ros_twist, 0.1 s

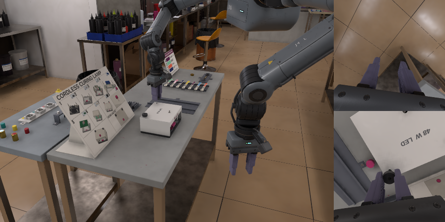R 391 -198 124, 0 0 -100, 67 74 0, 24. L 198 478 167, 0 0 -100, 100 0 0, 40. Base. Camera 503 1125 693, -11 -89 -44, -99 12 0

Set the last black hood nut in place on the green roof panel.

right_twist: {linear: {x: 0.000, y: 0.001, z: -0.029}, angular: {x: 0.00, y: 0.00, z: 0.00}}
right_gripper: {position: 0.017}
left_twist: {linear: {x: 0.000, y: 0.000, z: 0.000}, angular: {x: 0.00, y: 0.00, z: 0.00}}
left_gripper: {position: 0.040}
cmd_vel: {linear: {x: 0.000, y: 0.000}, angular: {z: 0.00}}
